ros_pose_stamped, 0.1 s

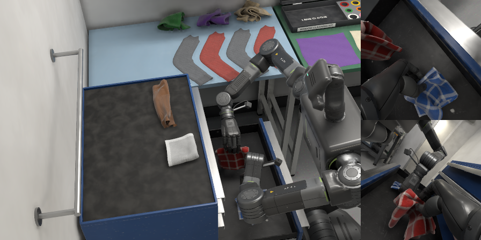R 335 -242 722, 0 47 -88, -1 88 47, 2, tips 16 36 124, 21 53 126, 4 53 125, -12 48 122, -27 49 109. L 283 -84 609, -1 47 -88, -1 88 47, 3, tips 16 -36 124, 21 -54 125, 4 -53 125, -12 -49 122, -28 -50 110. Base. Camera 649 1051 2286, -5 -70 -72, -99 13 -6
right_pose: {position: {x: 0.3347, y: -0.2423, z: 0.7222}, orientation: {x: 0.003, y: -0.971, z: -0.240, w: 0.002}}
right_gripper: {position: 0.0021}
right_thumb: {thumb_x: 0.0159, thumb_y: 0.0360, thumb_z: 0.1236}
right_index: {index_x: 0.0208, index_y: 0.0534, index_z: 0.1259}
right_middle: {middle_x: 0.0041, middle_y: 0.0528, middle_z: 0.1252}
right_ring: {ring_x: -0.0123, ring_y: 0.0475, ring_z: 0.1217}
right_little: {little_x: -0.0274, little_y: 0.0490, little_z: 0.1094}
left_pose: {position: {x: 0.2833, y: -0.0836, z: 0.6088}, orientation: {x: 0.004, y: -0.971, z: -0.240, w: 0.002}}
left_gripper: {position: 0.0032}
left_thumb: {thumb_x: 0.0160, thumb_y: -0.0356, thumb_z: 0.1237}
left_index: {index_x: 0.0214, index_y: -0.0540, index_z: 0.1254}
left_middle: {middle_x: 0.0043, middle_y: -0.0534, middle_z: 0.1251}
left_ring: {ring_x: -0.0125, ring_y: -0.0488, ring_z: 0.1218}
left_little: {little_x: -0.0277, little_y: -0.0500, little_z: 0.1095}
base: {forward: 0.0000, left: 0.0000, turn_left: 0.000}

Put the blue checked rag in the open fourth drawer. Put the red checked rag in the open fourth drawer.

right_pose: {position: {x: 0.3348, y: -0.2423, z: 0.7223}, orientation: {x: 0.003, y: -0.971, z: -0.241, w: 0.002}}
right_gripper: {position: 0.0000}
right_thumb: {thumb_x: 0.0168, thumb_y: 0.0492, thumb_z: 0.1190}
right_index: {index_x: 0.0201, index_y: 0.0441, index_z: 0.1223}
right_middle: {middle_x: 0.0043, middle_y: 0.0494, middle_z: 0.1235}
right_ring: {ring_x: -0.0129, ring_y: 0.0476, ring_z: 0.1219}
right_little: {little_x: -0.0275, little_y: 0.0494, little_z: 0.1094}
left_pose: {position: {x: 0.2833, y: -0.0892, z: 0.6058}, orientation: {x: 0.005, y: -0.970, z: -0.241, w: 0.002}}
left_gripper: {position: 0.0000}
left_thumb: {thumb_x: 0.0164, thumb_y: -0.0480, thumb_z: 0.1195}
left_index: {index_x: 0.0204, index_y: -0.0461, index_z: 0.1224}
left_middle: {middle_x: 0.0045, middle_y: -0.0509, middle_z: 0.1238}
left_ring: {ring_x: -0.0126, ring_y: -0.0480, ring_z: 0.1215}
left_little: {little_x: -0.0278, little_y: -0.0506, little_z: 0.1095}
base: {forward: 0.0001, left: -0.0001, turn_left: 0.000}
